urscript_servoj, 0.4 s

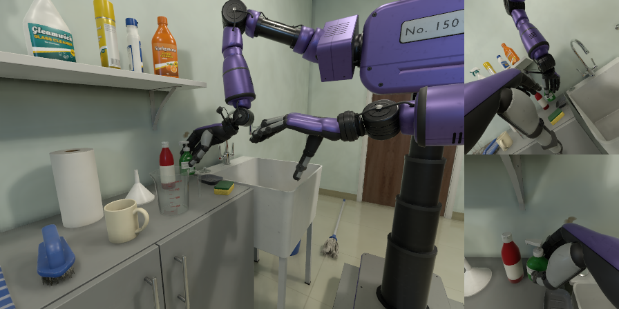R joints -44 127 -25 125 21 -70 -145, 474 -911 976, 54 -29 -79, -27 -95 16, 43, tips 26 45 218, 37 116 219, 7 114 219, -22 110 213, -48 113 191. L joints 65 -2 -98 93 20 -11 45, 433 -465 1032, 0 -64 -77, 0 77 -64, 168, tips 26 19 216, 37 -182 218, 7 -183 219, -22 -184 213, -49 -181 180. Torso joints 607. Camera 1169 -153 1193, -80 -57 -19, -58 82 -2
servoj([-0.7627, 2.2151, -0.4350, 2.1736, 0.3628, -1.2164, -2.5385]) # right
rq_move(189) # right
set_thumb([0.026, 0.045, 0.218]) # right
set_index([0.037, 0.116, 0.219]) # right
set_middle([0.007, 0.114, 0.219]) # right
set_ring([-0.022, 0.110, 0.213]) # right
set_little([-0.048, 0.113, 0.191]) # right
servoj([1.1411, -0.0354, -1.7093, 1.6196, 0.3572, -0.1972, 0.7768]) # left
rq_move(0) # left
set_thumb([0.026, 0.019, 0.216]) # left
set_index([0.037, -0.182, 0.218]) # left
set_middle([0.007, -0.183, 0.219]) # left
set_ring([-0.022, -0.184, 0.213]) # left
set_little([-0.049, -0.181, 0.180]) # left
set_torso([0.607])

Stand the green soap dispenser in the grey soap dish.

servoj([-0.7146, 2.2109, -0.6391, 2.2557, -0.0539, -1.2204, -2.4677]) # right
rq_move(211) # right
set_thumb([0.027, 0.061, 0.215]) # right
set_index([0.037, 0.109, 0.217]) # right
set_middle([0.007, 0.107, 0.217]) # right
set_little([-0.048, 0.114, 0.191]) # right
servoj([1.1395, -0.0349, -1.7080, 1.6212, 0.3556, -0.1994, 0.7764]) # left
set_thumb([0.026, 0.018, 0.216]) # left
